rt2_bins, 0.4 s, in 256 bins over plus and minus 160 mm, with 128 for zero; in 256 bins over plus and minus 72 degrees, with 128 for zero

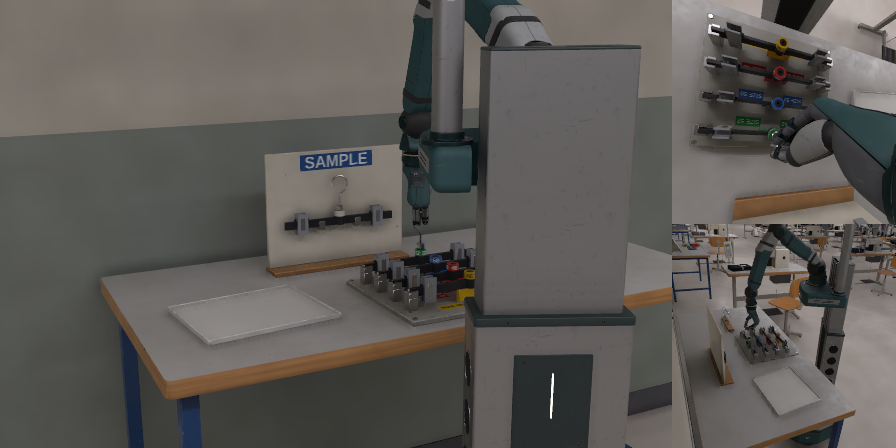R 470 157 153, 59 -12 -80, -78 15 -60, 0, tips 15 38 125, 21 54 126, 4 51 126. Base. Camera -1447 354 593, 97 1 -23, 0 -100 -1

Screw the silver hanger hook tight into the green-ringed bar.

0 124 125 128 128 128 43 255 130 145 121 127 120 124 128 123 125 128 128 128
